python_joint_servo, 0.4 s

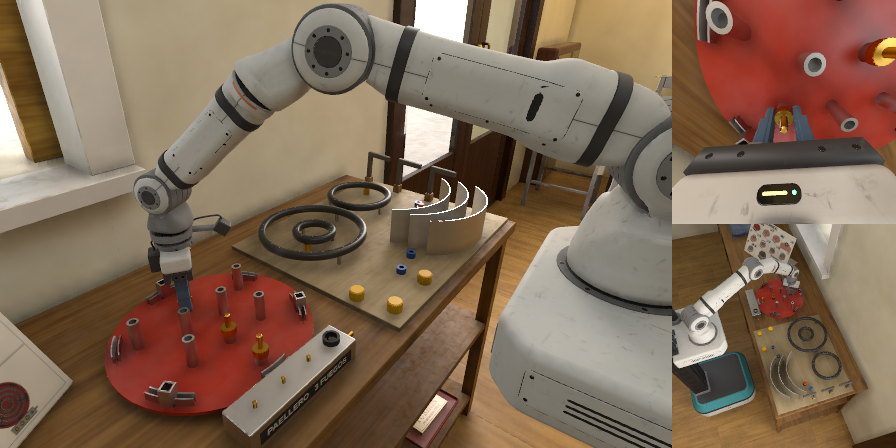R joints -20 70 63 0 48 145, 705 238 44, 0 0 -100, -82 57 0, 25. Torso joints 576. Base. Camera 96 593 535, 52 -72 -46, -81 -59 0
arm.servo_j([-0.352, 1.220, 1.091, 0.002, 0.831, 2.527])
arm.gripper.move(0.025)
torso.move(0.576)
base.move(0.000, 0.000, 0.000)

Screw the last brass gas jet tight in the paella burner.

arm.servo_j([-0.353, 1.223, 1.085, 0.004, 0.836, 2.792])
arm.gripper.move(0.000)
